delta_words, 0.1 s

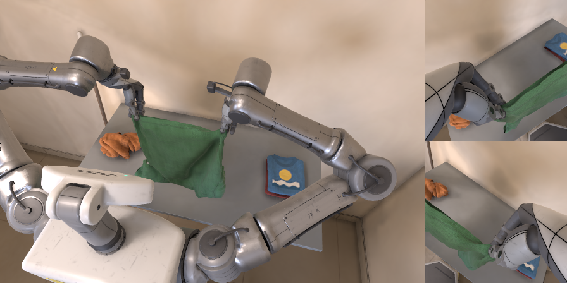R 41 595 512, -22 93 -31, 7 33 94, 0, tips 19 50 131, 19 62 136, 6 58 135, -11 55 132. L -231 600 575, 8 92 -39, -32 -35 -88, 0, tips 17 -44 135, 26 -57 136, 7 -53 135, -11 -51 132. Base. Camera 1104, 1 79 62, 100 -1 0

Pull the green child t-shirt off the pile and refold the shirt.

R right 2 tipnear 1 cw 3 tipright 1t503525486i503477491m500492496r500500500 L up 5 near 1 tipaway 1 ccw 1 tipleft 2t505460479i493525488m498510495r500499500 B500500500
